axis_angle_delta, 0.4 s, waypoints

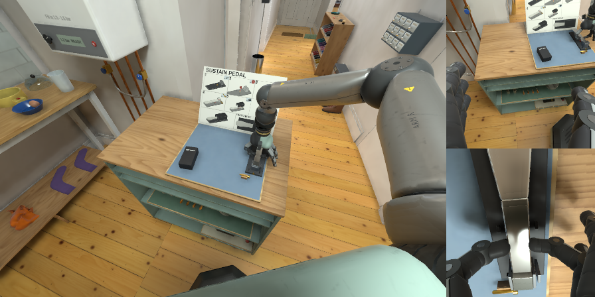R 570 -268 36, -5 -2 -100, -49 -87 4, 20, tips 0 -21 129, 23 78 145, 0 16 130, -23 78 145. L 357 428 396, 70 -51 -50, -62 -78 -9, 126, tips 0 76 145, 23 -74 147, 0 -74 147, -23 -74 147. Head -11 48. Camera 131 -15 629, 65 -13 -75, -20 -98 0

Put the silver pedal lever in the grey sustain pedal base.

right position: -0.2 0.0 -0.1; rotation: -0.71 -0.69 -0.15 1.4; gripper: 0.5; thumb: 0.0 1.6 -0.9; index: 0.0 0.0 0.0; middle: 0.0 -2.7 -2.0; ring: 0.0 0.0 0.0
left position: 0.0 0.0 0.0
